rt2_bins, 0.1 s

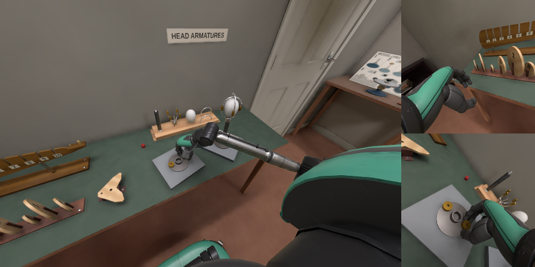R 480 -167 40, 0 0 -100, 90 44 0, 22, tips 15 26 125, 24 63 126, 6 63 125, -10 41 66, -21 39 60. L 280 577 102, 40 -3 -92, -67 -69 -27, 35, tips 15 -22 124, 24 -72 125, 6 -72 126, -10 -40 66, -22 -39 60. Base. Head -27 38. Camera 128 -39 547, 62 -36 -69, -45 -89 5

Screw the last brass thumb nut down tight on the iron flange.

0 128 128 128 128 128 128 238 129 135 126 127 126 127 128 124 127 128 128 127 128 128 127 128 128 128 128 128 128 163 128 128 128 128 128 128 128 128 128 128 128 128 128 128 128 128 128 128 128 128
